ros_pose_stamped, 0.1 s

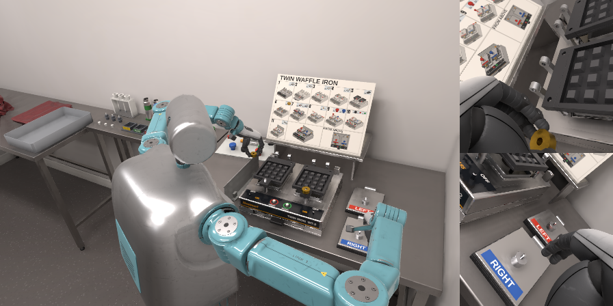R 489 -342 113, 0 0 -100, 77 64 0, 96, tips 15 -24 117, 21 117 118, 4 117 118. L 477 224 161, 0 1 -100, -97 25 0, 20, tips 16 -31 124, 23 -65 125, 6 -66 125. Base. Camera -189 -718 909, 43 73 -54, 83 -55 -9
right_pose: {position: {x: 0.4893, y: -0.3418, z: 0.1132}, orientation: {x: 0.424, y: 0.906, z: -0.001, w: 0.003}}
right_gripper: {position: 0.0960}
right_thumb: {thumb_x: 0.0153, thumb_y: -0.0239, thumb_z: 0.1170}
right_index: {index_x: 0.0212, index_y: 0.1168, index_z: 0.1176}
right_middle: {middle_x: 0.0039, middle_y: 0.1174, middle_z: 0.1184}
left_pose: {position: {x: 0.4769, y: 0.2242, z: 0.1608}, orientation: {x: -0.611, y: 0.792, z: 0.002, w: 0.002}}
left_gripper: {position: 0.0199}
left_thumb: {thumb_x: 0.0158, thumb_y: -0.0307, thumb_z: 0.1235}
left_index: {index_x: 0.0234, index_y: -0.0647, index_z: 0.1249}
left_middle: {middle_x: 0.0058, middle_y: -0.0663, middle_z: 0.1251}
base: {forward: 0.0000, left: 0.0000, turn_left: 0.000}

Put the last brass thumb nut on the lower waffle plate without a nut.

right_pose: {position: {x: 0.4893, y: -0.3418, z: 0.1130}, orientation: {x: 0.424, y: 0.906, z: -0.001, w: 0.003}}
right_thumb: {thumb_x: 0.0145, thumb_y: -0.0234, thumb_z: 0.1172}
right_index: {index_x: 0.0211, index_y: 0.1168, index_z: 0.1177}
right_middle: {middle_x: 0.0039, middle_y: 0.1179, middle_z: 0.1186}
left_pose: {position: {x: 0.4527, y: 0.1611, z: 0.1694}, orientation: {x: -0.558, y: 0.830, z: 0.002, w: -0.002}}
left_gripper: {position: 0.0054}
left_thumb: {thumb_x: 0.0166, thumb_y: -0.0425, thumb_z: 0.1195}
left_index: {index_x: 0.0226, index_y: -0.0593, index_z: 0.1236}
left_middle: {middle_x: 0.0058, middle_y: -0.0589, middle_z: 0.1226}
base: {forward: -0.0003, left: 0.0001, turn_left: 0.000}
